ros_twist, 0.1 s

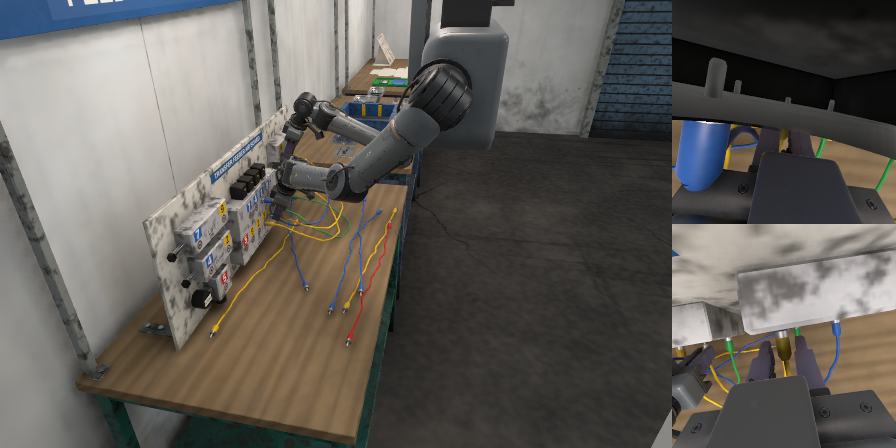R 565 -307 281, 40 -13 -91, 0 -99 14, 26. L 565 -139 108, 38 -16 -91, 1 -98 18, 14. Base. Camera 38 1191 871, 20 -85 -49, -98 -22 -2

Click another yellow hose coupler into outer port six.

right_twist: {linear: {x: -0.012, y: 0.001, z: -0.007}, angular: {x: 0.00, y: 0.02, z: 0.00}}
right_gripper: {position: 0.026}
left_twist: {linear: {x: 0.037, y: 0.005, z: 0.009}, angular: {x: -0.02, y: -0.05, z: 0.06}}
left_gripper: {position: 0.000}
cmd_vel: {linear: {x: 0.000, y: 0.000}, angular: {z: 0.00}}
